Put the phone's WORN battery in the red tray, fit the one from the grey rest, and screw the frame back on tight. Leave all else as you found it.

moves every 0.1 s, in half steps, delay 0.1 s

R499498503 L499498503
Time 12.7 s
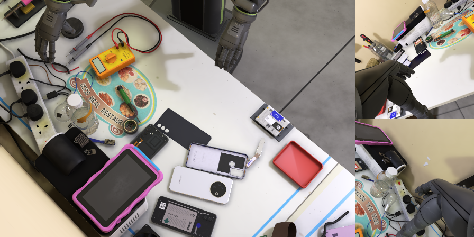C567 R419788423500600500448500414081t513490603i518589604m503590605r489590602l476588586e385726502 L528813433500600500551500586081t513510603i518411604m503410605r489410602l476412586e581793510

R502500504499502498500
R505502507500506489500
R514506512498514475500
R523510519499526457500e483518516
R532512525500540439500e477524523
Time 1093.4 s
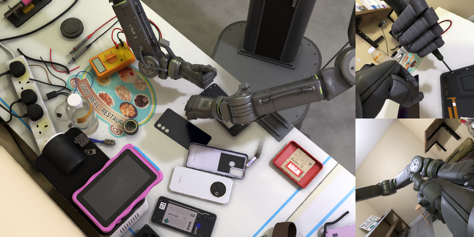C567 R524813421594492534533484407000t559578567i519536549m505534543r490533539l477530541e455776481 L506836397480598507592521468006t513474604i513447605m506463563r492466555l482467550e604781403

R503504503
R503504501
hold
hold
R502498499
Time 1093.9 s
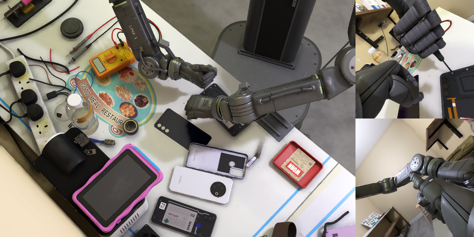C567 R524813421593494535534484407000t559578567i519536549m505534543r490533539l477530541e455776480 L506836397480598507592521468006t513474604i513447605m506463563r492466555l482467550e604781403

R502494499
R502492499
hold
hold
hold
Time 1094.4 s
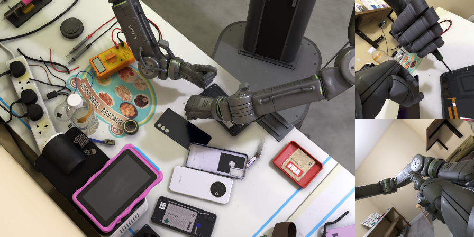C567 R524813421593493535534484407000t559578567i519536549m505534543r490533539l477530541e455776481 L506836397480598507592521468006t513474604i513447605m506463563r492466555l482467550e604781403

hold
R503502501
hold
R503504501
hold
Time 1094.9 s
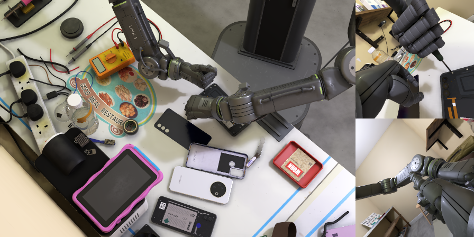C567 R524813421593493535534484407000t559578567i519536549m505534543r490533539l477530541e455776480 L506836397480598507592521468006t513474604i513447605m506463563r492466555l482467550e604781403

R503504501
hold
hold
hold
R501504502
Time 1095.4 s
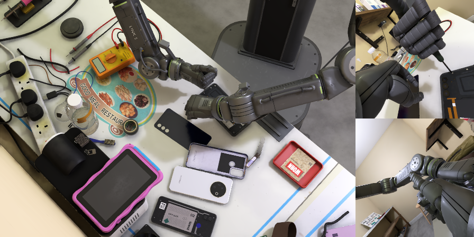C567 R524814421593493535534484407000t559578567i519536549m505534543r490533539l477530541e455777480 L506836397480598507592521468006t513474604i513447605m506463563r492466555l482467550e604781403

R500506500
R499506498502508499500
R502506495502520499500
R503506492502532499500
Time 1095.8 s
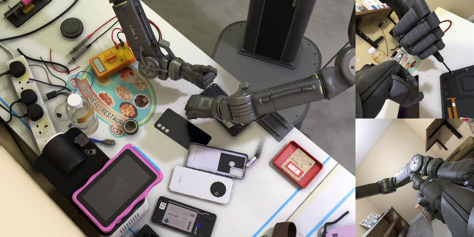C567 R524814420595494531530484406000t559578567i519536549m505534544r490533539l477530541e455777482 L506836397480598507592521468006t513474604i513447605m506463563r492466555l482467550e604781403

R506506489501538497500
R505504487501544497500
R505504487501546497500
R503504486501548497500
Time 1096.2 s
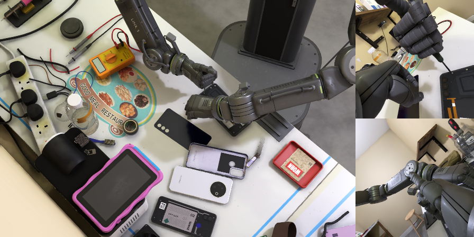C567 R525814417600494508507484402000t559578567i519536549m505534544r490533539l477530541e454779489 L506836397480598507592521468006t513474604i513447605m506463563r492466555l482467550e604781403

R503506486501548497500
R501506487501548497500
R501504487501548497500
R500504485501548497500
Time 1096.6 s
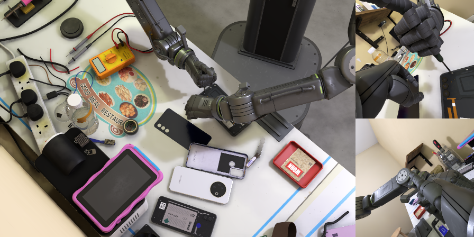C567 R525814413598494480479483404000t559578567i519536549m505534543r490533539l477530541e456784498 L506836397480598507592521468006t513474604i513447605m506463563r492466555l482467550e604781403

R498504486501548497500
R496506486501550497500e541552550
R496506486501552497500e552558552
R496504484501554497500e566566555
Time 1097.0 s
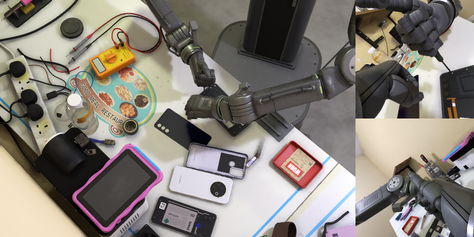C567 R524814410588494453453483414000t559578567i519536549m505534543r490533539l477530541e462792507 L506836397480598507592521468006t513474604i513447605m506463563r492466555l482467550e604781403

R494504485501556497500e584572556
R491504484499560498500
R489504485499564498500
R486504486499566498500
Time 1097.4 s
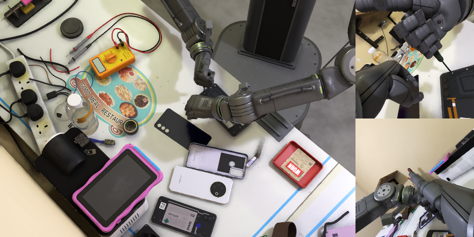C567 R522814406567494426427483434000t559578567i519536549m505534543r490533539l477530541e477804516 L506836397480598507592521468006t513474604i513447605m506463563r492466555l482467550e604781403

R484504487501566497500
R483506490501566497500
R483506490501566497500
R482506493499566498500
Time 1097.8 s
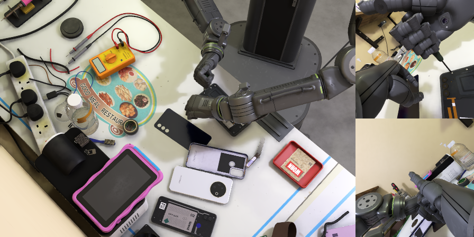C567 R518814403535494407407483466000t559578567i519536549m505534543r490533539l477530541e497813519 L506836397480598507592521468006t513474604i513447605m506463563r492466555l482467550e604781403

R481504495499566498500e605530471
R481504497498566496500e584522456
R480504498498566496500e573516446
R482504499497562499500e578512448
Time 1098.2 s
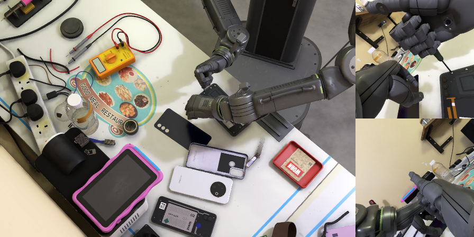C567 R513814401497494400401484503000t559578567i519536549m505534543r490533539l477530541e512818513 L506836397480598507592521468006t513474604i513447605m506463563r492466555l482467550e604781403

R483504501497556499500e584508452
R486504504497548499500e574504458
R489504505499538498500e554500462
R494500502497524499500
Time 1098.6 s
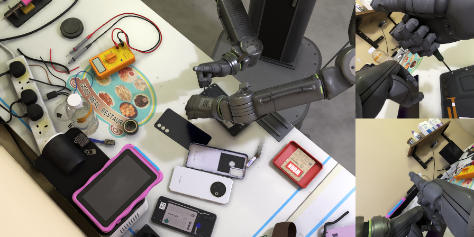C567 R510814402469494405407483532000t559578567i519536549m505534543r490533539l477530541e524819506 L506836397480598507592521468006t513474604i513447605m506463563r492466555l482467550e604781403

R496496502
R498492501
R499488503
hold
